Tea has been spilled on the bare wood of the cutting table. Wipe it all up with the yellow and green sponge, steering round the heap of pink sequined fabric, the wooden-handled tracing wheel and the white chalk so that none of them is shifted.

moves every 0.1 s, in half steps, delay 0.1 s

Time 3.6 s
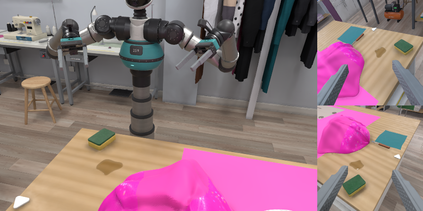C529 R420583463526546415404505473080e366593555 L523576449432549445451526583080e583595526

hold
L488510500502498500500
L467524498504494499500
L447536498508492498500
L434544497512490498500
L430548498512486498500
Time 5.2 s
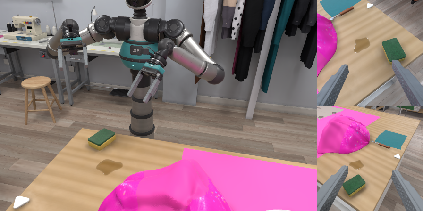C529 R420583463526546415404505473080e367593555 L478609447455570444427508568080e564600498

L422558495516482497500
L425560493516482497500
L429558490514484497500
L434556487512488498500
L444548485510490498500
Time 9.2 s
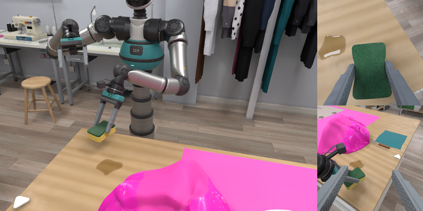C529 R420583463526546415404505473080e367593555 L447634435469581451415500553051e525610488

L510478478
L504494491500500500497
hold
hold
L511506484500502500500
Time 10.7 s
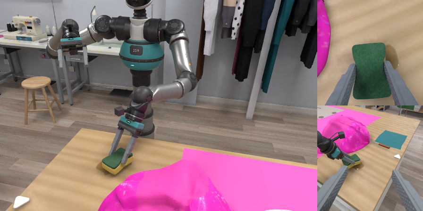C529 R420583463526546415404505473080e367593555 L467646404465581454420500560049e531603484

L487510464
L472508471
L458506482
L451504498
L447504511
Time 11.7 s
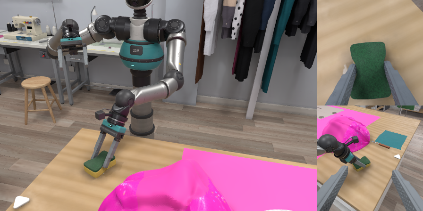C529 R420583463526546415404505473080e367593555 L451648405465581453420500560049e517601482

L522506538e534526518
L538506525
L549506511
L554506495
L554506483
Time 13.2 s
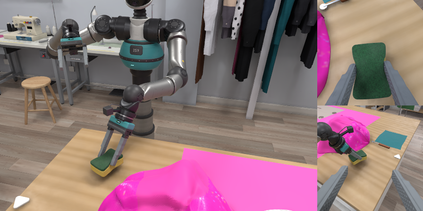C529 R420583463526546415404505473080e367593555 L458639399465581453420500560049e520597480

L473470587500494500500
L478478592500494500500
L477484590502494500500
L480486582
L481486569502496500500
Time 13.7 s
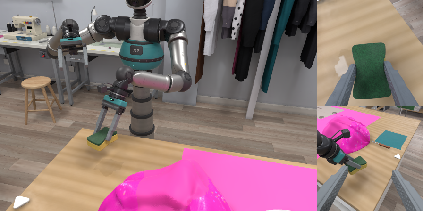C529 R420583463526546415404505473080e367593555 L451632422468581451417500556049e525603483

L486490554e494518509
L492494530
L498500511500500500500
hold
hold
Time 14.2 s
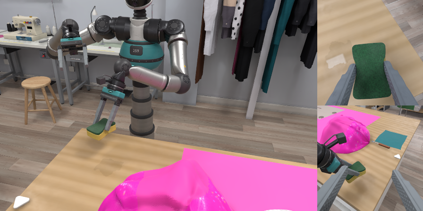C529 R420583463526546415404505473080e366593555 L448630432468581451416500554049e525606485

L496514511
L491528524500498500500
L488542531
L489550529500498500500
L493554518
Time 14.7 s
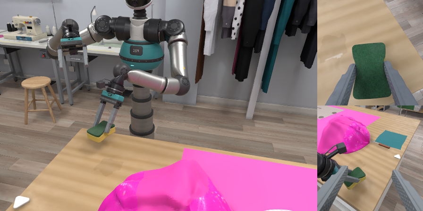C529 R420583463526546415404505473080e367593555 L446637437469581451416500554049e525609487

L495548507
L498538502
L500526500500500500531
L500514500
L500506500
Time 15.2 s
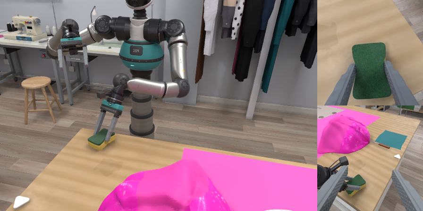C529 R420583463526546415404505473080e367593555 L446647438469581450415500553056e525614491

hold
hold
hold
hold
hold
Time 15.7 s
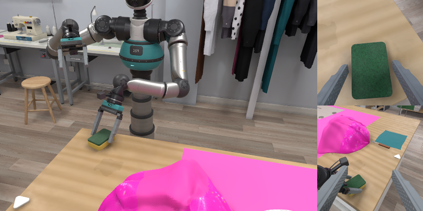C529 R420583463526546415404505473080e367593555 L446648438469581450415500553080e525614491

L503476504
L506452509
L511434516
L517426523500500502500
L523424534498504502500
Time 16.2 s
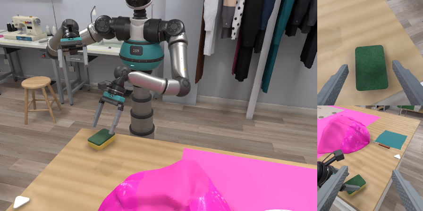C529 R420583463526546415404505473080e366593555 L447636441469581450415500553080e526612490

L529430541496506503500e530478488
L529438543494504501500e536470485
L526446540496504501500e535464481
L521460533498504500500e529464482
L515470524e520476488
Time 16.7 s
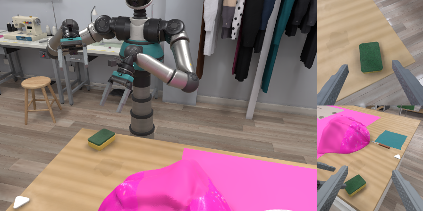C529 R420583463526546415404505473080e367593555 L454619451465578449418500557080e534605486

L509484513
hold
hold
hold
hold
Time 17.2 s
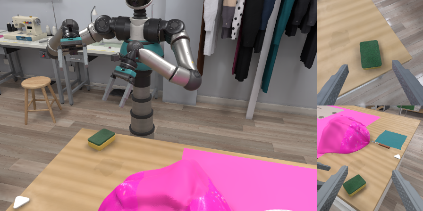C529 R420583463526546415404505473080e367593555 L456616454465578449418500557080e536601484

hold
hold
hold
hold
hold
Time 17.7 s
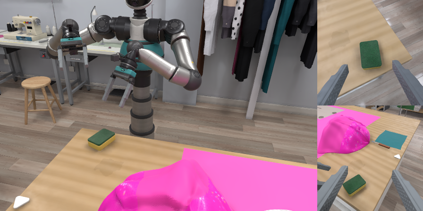C529 R420583463526546415404505473080e367593555 L456616454465578449418500557080e536601484

hold
hold
hold
hold
hold
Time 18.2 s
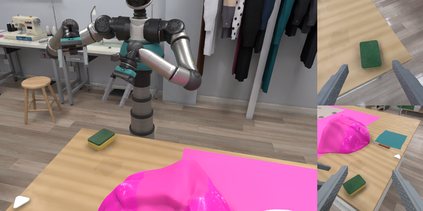C529 R420583463526546415404505473080e367593555 L456616454465578449418500557080e536601484

hold
hold
hold
hold
hold
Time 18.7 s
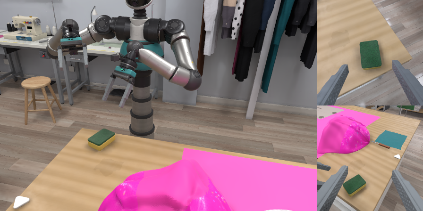C529 R420583463526546415404505473080e367593555 L456616454465578449418500557080e536601484

done
